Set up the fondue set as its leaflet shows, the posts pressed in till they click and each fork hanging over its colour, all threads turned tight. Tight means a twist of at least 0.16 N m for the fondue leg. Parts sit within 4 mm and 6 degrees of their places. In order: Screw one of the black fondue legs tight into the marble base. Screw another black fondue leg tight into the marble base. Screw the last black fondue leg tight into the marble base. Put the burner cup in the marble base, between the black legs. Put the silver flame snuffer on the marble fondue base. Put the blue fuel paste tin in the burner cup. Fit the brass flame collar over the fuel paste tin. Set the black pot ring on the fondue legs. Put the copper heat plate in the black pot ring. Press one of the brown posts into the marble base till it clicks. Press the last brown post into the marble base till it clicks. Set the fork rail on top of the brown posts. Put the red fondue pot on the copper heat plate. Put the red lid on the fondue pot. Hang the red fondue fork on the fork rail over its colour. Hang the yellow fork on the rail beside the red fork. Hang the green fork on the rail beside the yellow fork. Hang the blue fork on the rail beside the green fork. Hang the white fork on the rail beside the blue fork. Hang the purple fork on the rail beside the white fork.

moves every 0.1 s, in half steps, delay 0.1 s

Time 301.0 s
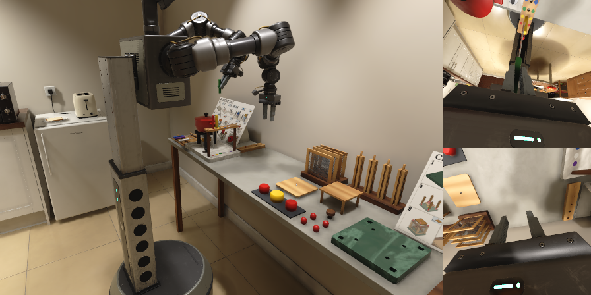C519 R562582584500600500443500582040e558487529 L500549617448579468553501415012e475468649

L496548502
L498526501
L499508498
hold
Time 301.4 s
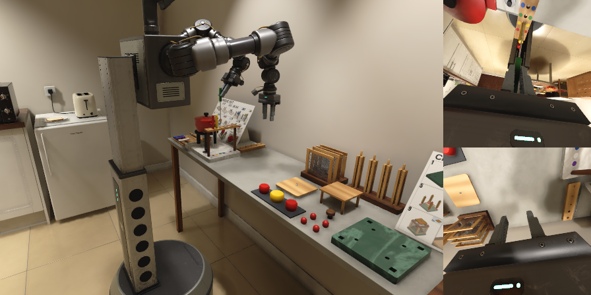C519 R561582585501600500443501582040e558487529 L500557617448579467554500416012e476473650

hold
L498502501499498498500
L496506502499496498500
L496510500500496500500
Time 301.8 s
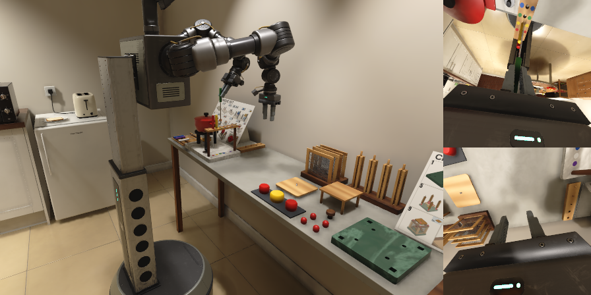C519 R562582585500600500443500582040e558487529 L500557617449579467554500416012e476474652

L499512498
L501514497
L501514497
L500508500
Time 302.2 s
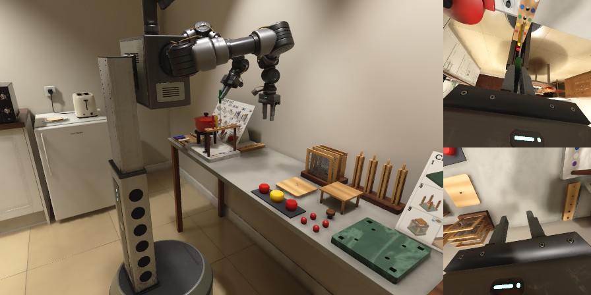C519 R561582585500600500443500582040e558487529 L500560617449579466555500417012e476476653

hold
hold
hold
L499512498
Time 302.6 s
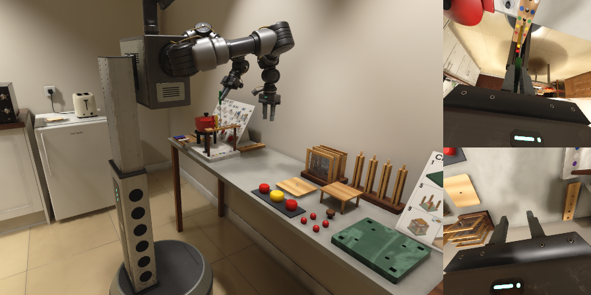C519 R561582585500600500443501582040e558487529 L500561617449579466555500417012e476476653

L500526500
L500536500
L500544500
L498560501
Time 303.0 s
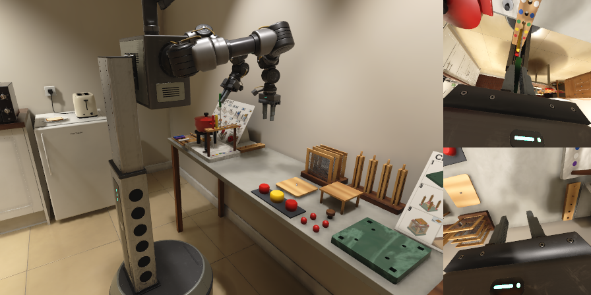C519 R561582585500600500443500582040e558487529 L500567617449579466555500417012e478481654

L498576501
L500584500
L502578499
L502564499
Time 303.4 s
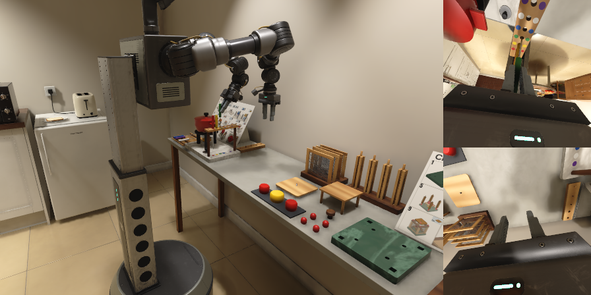C519 R561582585501600500443501582040e558487529 L500583617449579466555500417012e481494653

L499548498
L497532499
L500520500
L500512500
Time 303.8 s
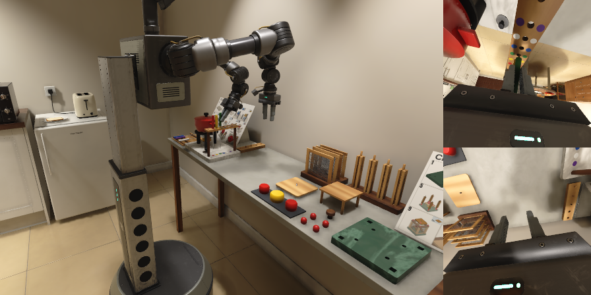C519 R561582585500600500443500582040e558487529 L500592617449579466555500417012e482500652

hold
hold
hold
L500498500500500500510
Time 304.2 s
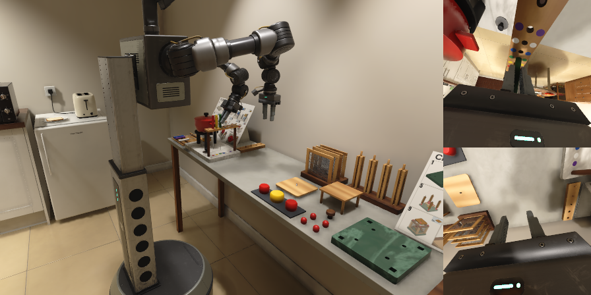C519 R562582585500600500443500582040e558487529 L500593617449579466555500417012e482500652

L500498500500500500509
hold
hold
L506490503
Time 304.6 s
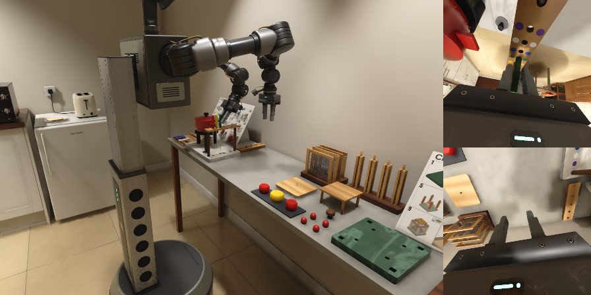C519 R561582585500600500443500582040e558487529 L500593617449579466555500417021e482500652

L517474511
L528454519
L539440527501500497500
L549424538505500493500
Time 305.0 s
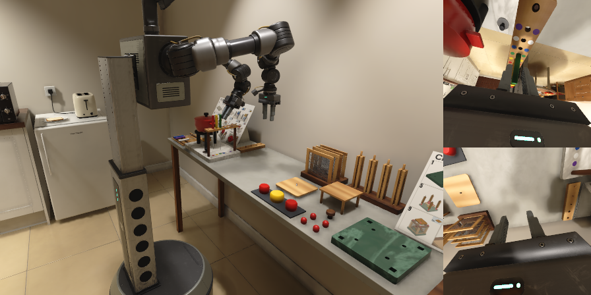C519 R561582585500600500443501582040e558487529 L506584621450580466555500417021e483494648

L553410549509500486500
L540410567512500480500
L513424590517500476500
L475458603517500473500
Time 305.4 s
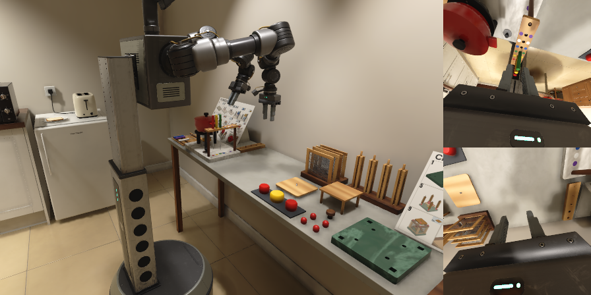C519 R562582584500600500443500582040e558487529 L514566635461589474555500417021e479478650

L435500601519500472500
L412532591519502472500
L405546574518502470500
L403554564520500469500
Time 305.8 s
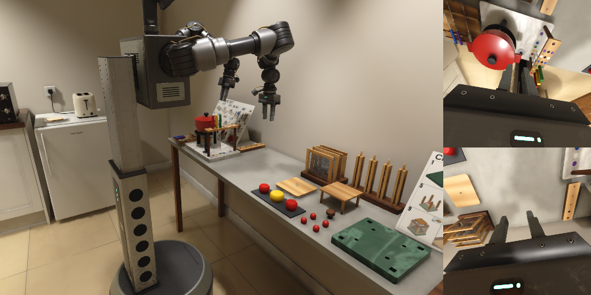C519 R561582585500600500443501582040e558487529 L497571654481597487555500416021e456473676

L401554556519500472500e384538598
L396554552519502472500e383548588
L395554550518502470500e378558577
L390552548520500469500e369566568
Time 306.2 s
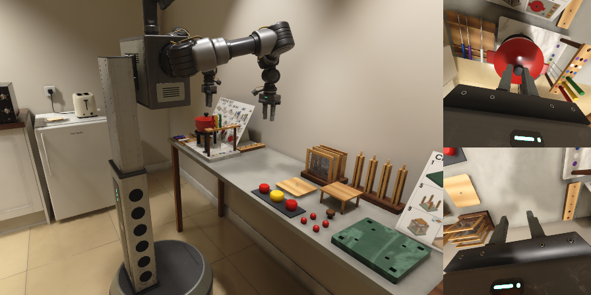C519 R562582585500600500443500582040e558487529 L476582666503600501554499416021e431482695

L390550544519500472500e360580557
L389548538519500472500e350584542
L386546532520502469500e329584526
L396540525519502472500e319578504
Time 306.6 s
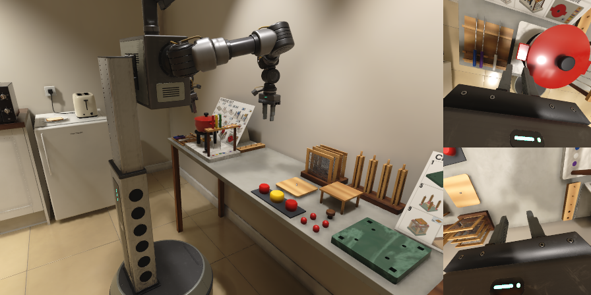C519 R562581585500600500443500582040e558487529 L452593674524596515554499416021e398499704

L405536520517500476500e309572480
L414532517513500477500e294558451
L423530513512500480500e304540431
L435522514511500483500
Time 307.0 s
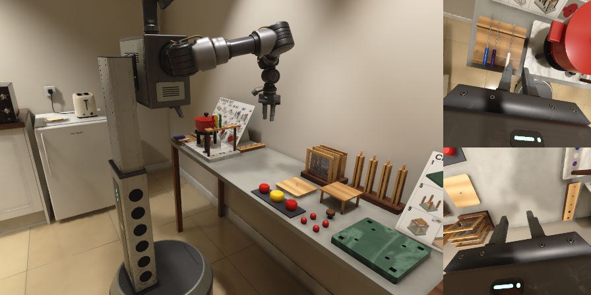C519 R561582585500600500443501582040e558487529 L433600677539589524554499416021e358512696

L440518515510500484500
L445520515509500482500
Re500498500 L444528522512500480500e443494460
L444536527512500480500e481504485
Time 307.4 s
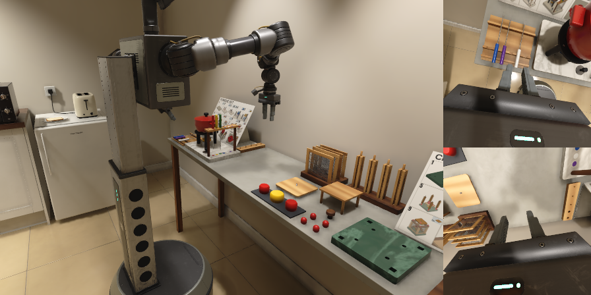C519 R561582585500600500443500582040e558487529 L420605680549582531554499416021e339510684

L442542532514502479500e521510514
L452560543516502478500e567540546
L474582559517500476500e596582554
L510592558513500477500e591608536
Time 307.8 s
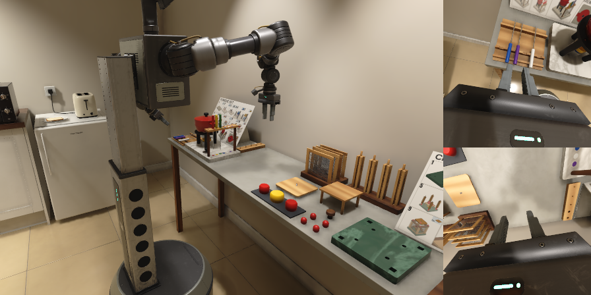C519 R561581585501600500443501582040e558487529 L410618689560570538554500416021e349518691

L539586554510500481500e566602513
L549566542507500487500e541574501
L542544528e523546497
L528524515e512524498
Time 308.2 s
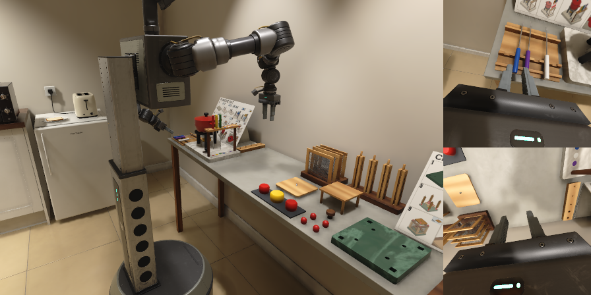C519 R561582585501600500443501582040e558487529 L417632699567562541553500415021e359534692

L513508504
L505500502502500499500
hold
hold
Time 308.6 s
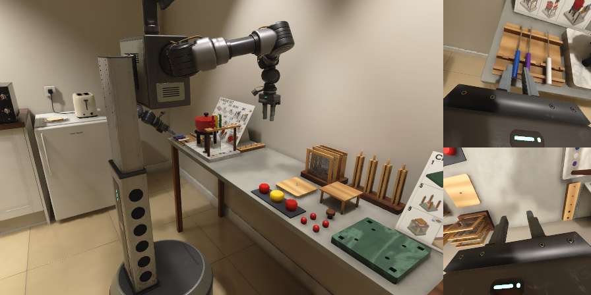C519 R561582585500600500443501582040e558487529 L419634699567561542553500415021e360535692

L503502501
L511510508
L522518516498500501500e505512497
L530526518
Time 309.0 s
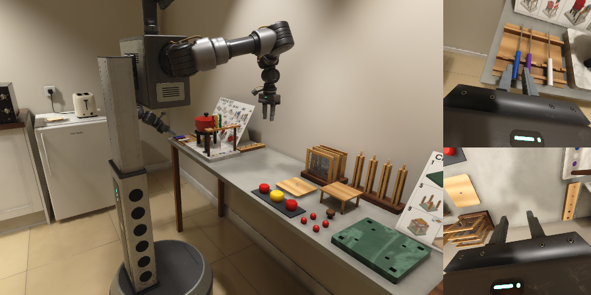C519 R561581585501600500443500582040e558487529 L421636701567561542553500415021e361537692

L530528518
L526524516
L517516511
L510508506
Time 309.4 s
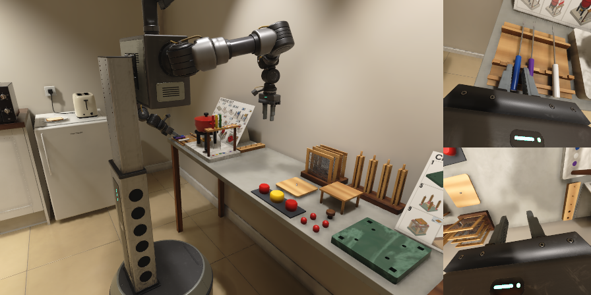C519 R561582585500600500443501582040e558487529 L427641705567562541553500415021e364540692

hold
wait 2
L499500498500500500479
hold
hold
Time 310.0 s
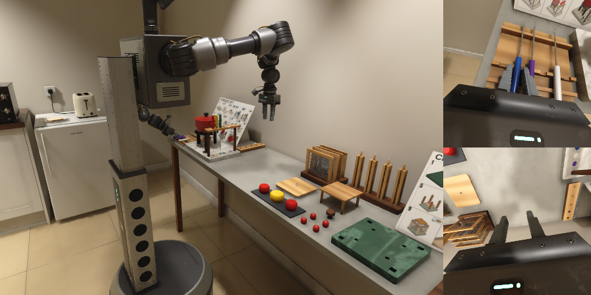C519 R561582585500600500443501582040e558487529 L427641705567562542553500415021e364541692

hold
hold
hold
L500484500
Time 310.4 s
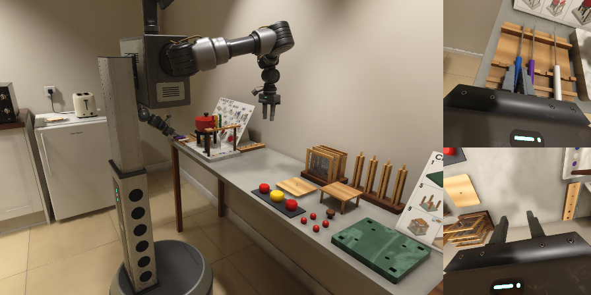C519 R561582585500600500443501582040e558487529 L427641705567562542553500415012e364541692

L500458500
L507428496498500505500
L519402488494500510500
L533396481488500515500
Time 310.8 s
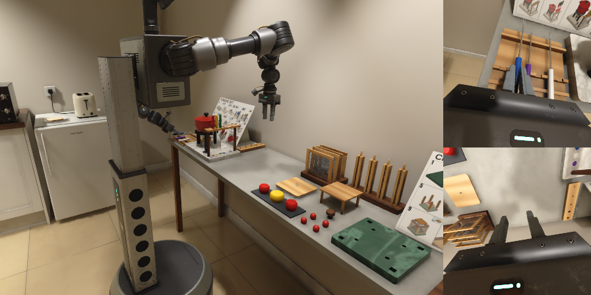C519 R561582585500600500443501582040e558487529 L428630704565564541554500416007e358528693

L543404473486502521500
L549418468485502523500
L551430469485500523500
L551440469485500523500
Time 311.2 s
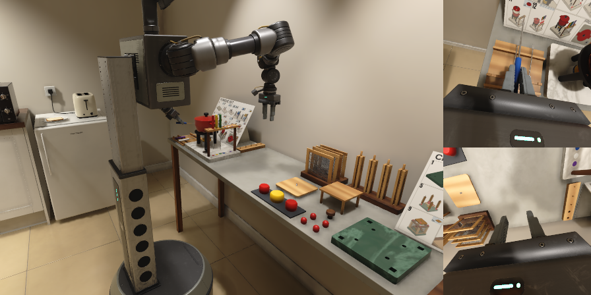C519 R561581585500600500443501582040e558487529 L437611698555577534553500415012e353515693

L550446470484500522500
L555446467485500523500e591496541
L561446466486500525500
L568442467485500528500
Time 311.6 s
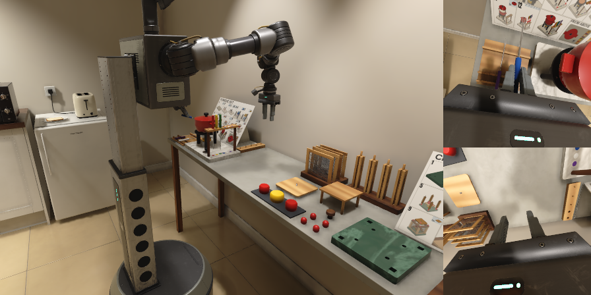C519 R561581585501600500443501582040e558487529 L448599691542587525552499415012e369514700

L578438455483498532500
L584430445482498534500e696426517
L584426436481498537500e693384494
L579422432479498538500e675362468
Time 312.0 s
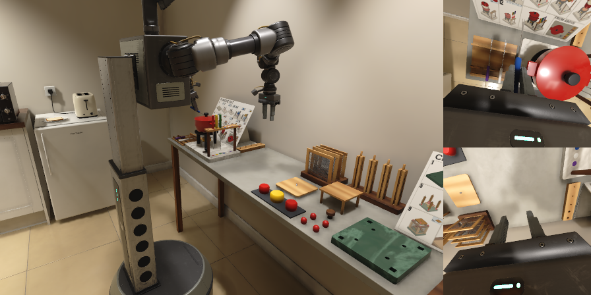C519 R561581585501600500443501582040e558487529 L464586681522597513553499415012e406499704

L576418425478498536500e653368447
L571416420479500533500e634386433
L565420417479500533500e620406424
L559420415479500533500e608430421
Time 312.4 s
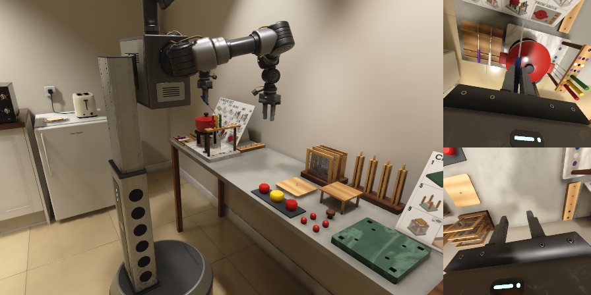C519 R562582585500600500443500582040e558487529 L480569665497600498553500415012e435475691

L558418411479500533500e601434409
L551422408479500533500e593442402
L549422403479500533500e589446390
L549428395479500533500e591462380
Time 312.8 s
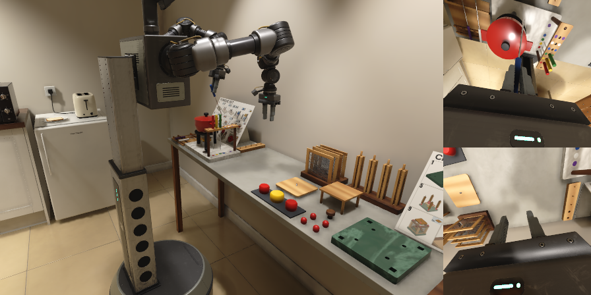C519 R562582585500600500443501582040e558487529 L492552646472595483553501415012e456462670

L551452390479498533500e593482371
L549484395482498530500e590510374
L538532422485500523500e576544411
L524568451488500515500
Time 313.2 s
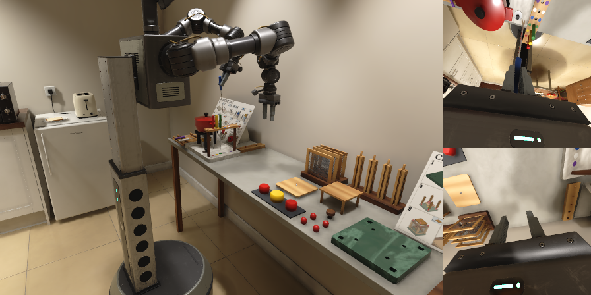C519 R561582585501600500443500582040e558487529 L503544624452583471553501415012e474463645

L508570480493500508500
L501552497
L496526502
L497508499500500500500
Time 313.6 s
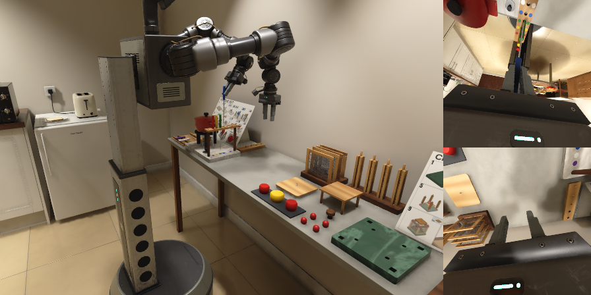C519 R562582585500600500443501582040e558487529 L505557620448579468553501415012e479473644

hold
hold
L500502500499496498500
L498504501497492499500
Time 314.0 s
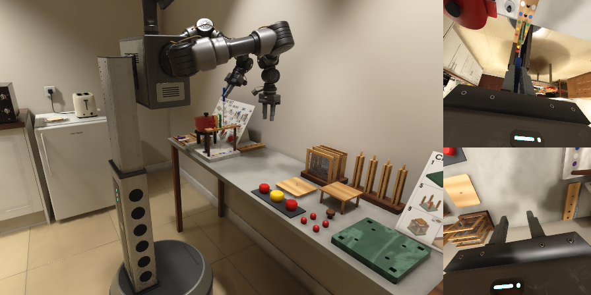C519 R562582585500600500443500582040e558487529 L505557620448579468553501415012e479473645

L496506502496490497500
L497506499498492496500
L500508500
L499512498500498500500
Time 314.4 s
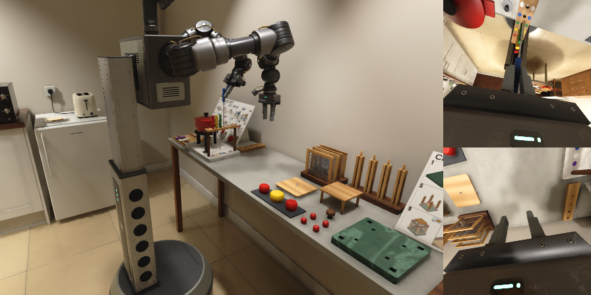C519 R561582585500600500443501582040e558487529 L504558620451579464558498419012e477475651

L501514497
L500514500
hold
L498504501
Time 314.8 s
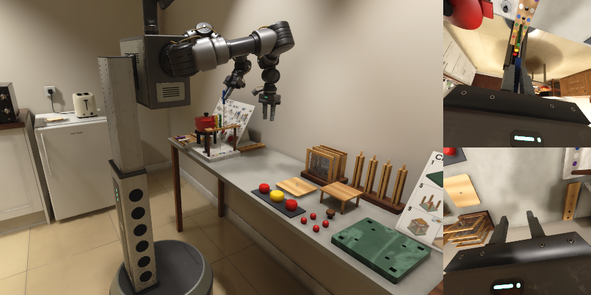C519 R562582585500600500443500582040e558487529 L505561620451579463559499419012e478477652

hold
hold
L500512500
L500526500
